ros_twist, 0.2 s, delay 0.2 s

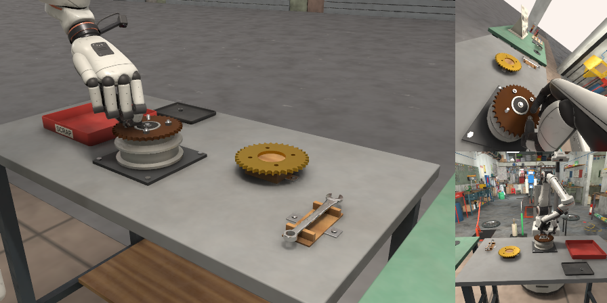R 524 37 86, 2 -4 -100, -10 -99 4, 8, tips 24 46 154, 25 88 157, 9 62 105, -14 57 94, -31 56 85. Base. Camera 18 -751 409, 66 64 -39, 69 -73 -1

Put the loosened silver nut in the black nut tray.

twist: {linear: {x: 0.001, y: 0.011, z: -0.002}, angular: {x: 0.01, y: 0.03, z: -1.99}}
gripper: {position: 0.008}
thumb: {thumb_x: 0.000, thumb_y: 0.000, thumb_z: 0.000}
index: {index_x: 0.000, index_y: 0.000, index_z: 0.000}
middle: {middle_x: 0.000, middle_y: 0.000, middle_z: 0.000}
ring: {ring_x: 0.000, ring_y: 0.000, ring_z: 0.000}
little: {little_x: 0.000, little_y: 0.000, little_z: 0.000}
cmd_vel: {linear: {x: 0.000, y: 0.000}, angular: {z: 0.00}}
